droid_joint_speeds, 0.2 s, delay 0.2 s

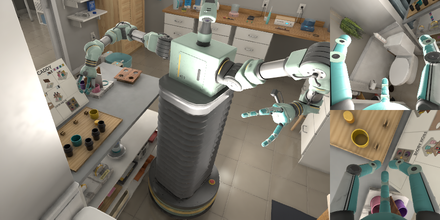R joints 104 98 -111 115 -115 66 -103, 402 -502 128, 45 11 -88, 23 -97 0, 20, tips 0 -18 147, 15 9 146, -15 9 147. L joints 152 44 82 138 3 134 5, 198 396 321, 85 -48 -21, -53 -80 -29, 142, tips 0 82 147, 71 -41 147, -71 -41 147. Torso joints 390. Base. Camera 939 545 897, -60 -50 -63, -66 75 5

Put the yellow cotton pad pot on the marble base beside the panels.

[-0.22, -0.26, -0.11, 0.04, -0.34, -0.31, 0.60, 0.86, 0.000, 0.000, 0.000, 0.000, 0.000, 0.000, 0.000, 0.000, 0.000, 0.01, 0.00, -0.01, 0.00, -0.01, 0.00, 0.00, 0.00, 0.000, 0.000, 0.000, 0.000, 0.000, 0.000, 0.000, 0.000, 0.000, 0.000, 0.000, 0.000, 0.00]
